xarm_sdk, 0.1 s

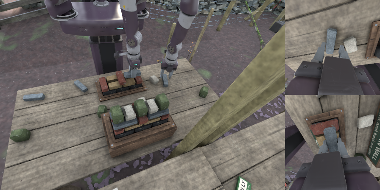R 278 124 921, 0 0 -100, 100 10 0, 33. L 273 353 858, 0 -1 -100, -28 -96 1, 47. Base. Camera 877 -15 1513, -57 21 -79, 24 97 8
right.set_servo_cartesian([278.5, 124.5, 920.8, -180.0, 0.2, 95.6])
right.set_gripper_position(297)
left.set_servo_cartesian([273.0, 353.3, 858.1, 179.6, 0.2, -16.2])
left.set_gripper_position(422)
base.move(0.0, 0.0, 0.0)

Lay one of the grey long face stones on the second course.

right.set_servo_cartesian([278.9, 133.3, 919.0, -179.9, 0.2, 97.1])
right.set_gripper_position(208)
left.set_servo_cartesian([273.9, 358.9, 855.9, 179.5, 0.2, -13.7])
base.move(0.0, -0.1, 0.0)
